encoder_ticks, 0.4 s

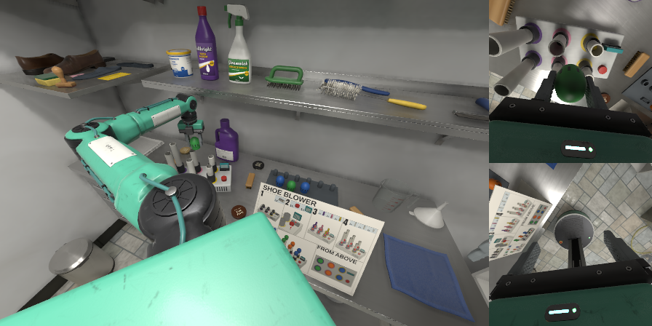R joints 110 25 -92 106 -71 91 -99, 500 -38 459, 0 0 -100, 0 -100 0, 110. L joints 97 121 -98 83 87 -87 28, 172 846 275, 1 0 -100, 91 -42 1, 48. Torso joints 865. Base. Head 65 40. Camera 90 80 765, 32 69 -65, 91 -42 0
3304,2336,999,3254,1246,3086,917,110,3147,3419,937,2992,3040,1055,2368,48,865,0,0,2048,2786,2506

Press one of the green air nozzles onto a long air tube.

3304,2336,999,3253,1246,3086,916,110,3121,3437,990,2856,3040,1032,2220,38,864,0,0,2048,2786,2506
